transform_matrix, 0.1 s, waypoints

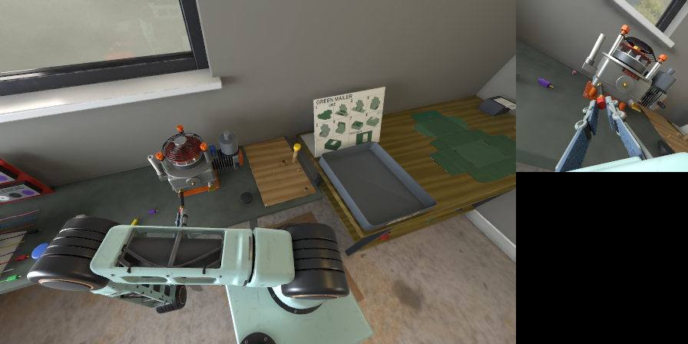R 383 293 849, 98 -16 -12, -2 -70 72, 19. Base. Camera -10 111 1539, 57 -20 -79, -33 -94 0
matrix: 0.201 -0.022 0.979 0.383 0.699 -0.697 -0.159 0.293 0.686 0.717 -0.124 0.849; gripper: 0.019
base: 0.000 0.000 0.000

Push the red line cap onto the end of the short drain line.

matrix: 0.205 -0.020 0.979 0.387 0.696 -0.700 -0.160 0.293 0.688 0.714 -0.130 0.850; gripper: 0.000
